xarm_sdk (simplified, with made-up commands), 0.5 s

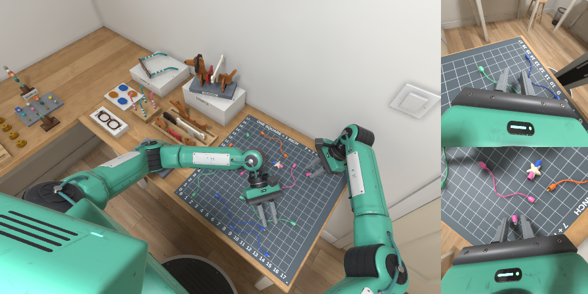R 707 -112 834, -31 28 -91, 67 75 0, 28. L 449 -92 846, -47 -68 -56, -82 57 0, 26. Base. Camera 183 -135 1637, 41 37 -83, 63 -77 -3
right.set_servo_cartesian([707.4, -112.4, 833.8, 180.0, -24.9, 138.2])
right.set_gripper_position(216)
left.set_servo_cartesian([449.4, -92.4, 846.4, -179.7, -56.0, -124.8])
left.set_gripper_position(201)
base.move(0.0, 0.0, 0.0)

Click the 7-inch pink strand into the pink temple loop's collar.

right.set_servo_cartesian([707.1, -112.7, 818.5, 180.3, -24.8, 137.5])
left.set_servo_cartesian([449.4, -92.3, 846.4, -179.7, -56.0, -124.8])
